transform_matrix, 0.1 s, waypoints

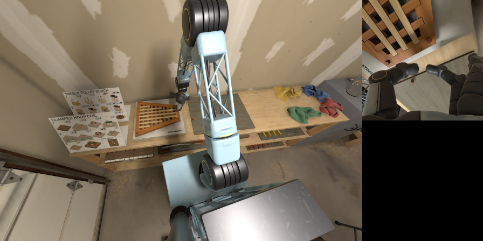R 658 -6 96, 3 0 -100, 78 -62 3, 15, tips 0 -21 157, 30 113 166, 0 17 160, -30 111 168. Base. Head -16 57. Camera 7 185 930, 52 -15 -84, -27 -96 0
matrix: 0.623 0.782 0.034 0.658 0.782 -0.623 -0.004 -0.006 0.018 0.029 -0.999 0.096; gripper: 0.015; thumb: 0.000 -0.021 0.157; index: 0.030 0.113 0.166; middle: 0.000 0.017 0.160; ring: -0.030 0.111 0.168
base: 0.000 0.000 0.000
head: -0.278 1.001

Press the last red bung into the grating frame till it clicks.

matrix: 0.505 0.863 0.019 0.627 0.863 -0.505 0.003 -0.029 0.012 0.015 -1.000 0.096; thumb: 0.000 -0.020 0.158; index: 0.030 0.122 0.159; middle: 0.000 0.018 0.160; ring: -0.030 0.120 0.161
head: -0.270 1.001
